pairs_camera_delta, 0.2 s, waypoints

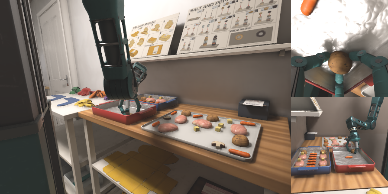R -84 99 786, 4 99 13, 85 4 -52, 46, tips 0 -31 152, 27 16 152, -28 16 152. Base. Camera 270, -5 -98 -19

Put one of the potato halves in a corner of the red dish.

position x=+0 y=+0 z=+0 rotation rx=+0.4 ry=+0.1 rz=+0.2 grip=+5 thumb thumb_x=+0 thumb_y=-3 thumb_z=+0 index index_x=+3 index_y=+1 index_z=+1 middle middle_x=-3 middle_y=+1 middle_z=+0 | base forward=+1 left=+0 turn_left=+0.0
